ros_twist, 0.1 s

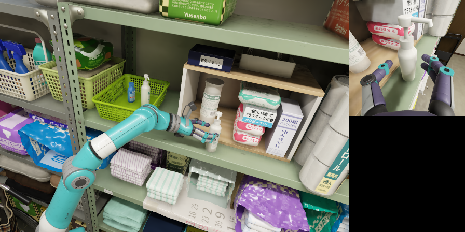R -1 -539 1467, -25 -93 -26, -97 26 0, 56, tips 0 -36 122, 10 35 123, -10 35 123. Camera -474 -115 1890, 74 -43 -52, -45 -89 10

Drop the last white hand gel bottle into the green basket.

twist: {linear: {x: -0.004, y: -0.027, z: -0.008}, angular: {x: 0.00, y: 0.00, z: 0.00}}
gripper: {position: 0.056}
thumb: {thumb_x: 0.000, thumb_y: 0.000, thumb_z: 0.000}
index: {index_x: 0.000, index_y: 0.000, index_z: 0.000}
middle: {middle_x: 0.000, middle_y: 0.000, middle_z: 0.000}
